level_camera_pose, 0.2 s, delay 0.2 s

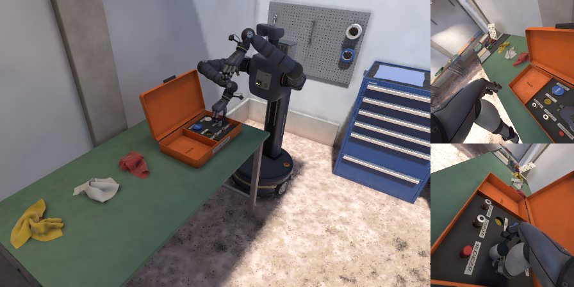R 35 931 1567, -4 100 -1, -74 -4 -67, 42, tips 15 19 124, 24 75 125, 6 75 125, -10 41 65, -22 40 59. L 86 586 1439, 0 100 0, 71 0 70, 96, tips 15 12 123, 21 -106 124, 4 -106 125, -13 -107 122, -28 -104 102. Base. Camera 1803, 0 58 82, 100 -1 0
R509733642496600499426496433042t500500500i500500500m500500500r500500500l500500500 L522647610500600500571500570096t500500500i500500500m500500500r500500500l500500500 B500500500

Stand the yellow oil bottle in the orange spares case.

R509726642496600499426496433042i500501500r500500499
